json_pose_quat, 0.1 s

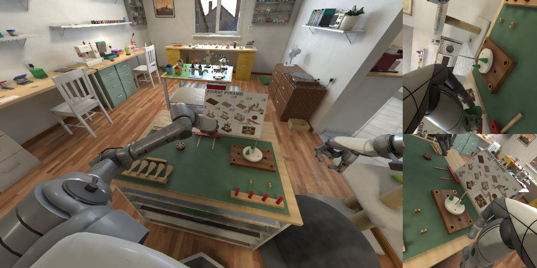R 602 -222 242, 0 0 -100, 60 80 0, 6, tips 17 35 123, 18 67 124, 7 47 80, -11 44 71. L 634 248 180, 57 13 -81, -32 95 -7, 5, tips 16 -34 134, 17 -64 136, 7 -48 70, -11 -46 63. Base. Camera 130 39 648, 66 35 -66, 47 -88 0
{"right": {"position": [0.602, -0.222, 0.242], "rotation": [0.002, 0.319, 0.948, 0.000], "gripper": 0.006, "thumb": [0.017, 0.035, 0.123], "index": [0.018, 0.067, 0.124], "middle": [0.007, 0.047, 0.080], "ring": [-0.011, 0.044, 0.071]}, "left": {"position": [0.634, 0.248, 0.180], "rotation": [0.305, -0.164, 0.938, 0.018], "gripper": 0.005, "thumb": [0.016, -0.034, 0.134], "index": [0.017, -0.064, 0.136], "middle": [0.007, -0.048, 0.070], "ring": [-0.011, -0.046, 0.063]}, "base": [0.000, 0.000, 0.000]}

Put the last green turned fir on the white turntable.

{"right": {"position": [0.602, -0.223, 0.242], "index": [0.018, 0.066, 0.124]}, "left": {"position": [0.640, 0.193, 0.177], "rotation": [0.306, -0.136, 0.942, 0.004], "gripper": 0.000, "thumb": [0.015, -0.041, 0.132], "index": [0.018, -0.057, 0.134], "ring": [-0.011, -0.045, 0.063]}}
